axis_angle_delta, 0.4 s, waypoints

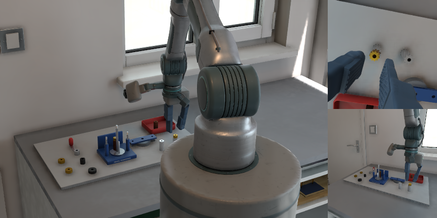R 590 -162 86, 1 0 -100, 11 99 0, 26. Base. Camera -915 680 977, 80 -43 -43, -47 -88 1

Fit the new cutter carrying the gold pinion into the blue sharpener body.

position: -1.5 -0.1 -0.1; rotation: -0.16 0.84 0.52 0.7
base: 0.0 0.0 0.0
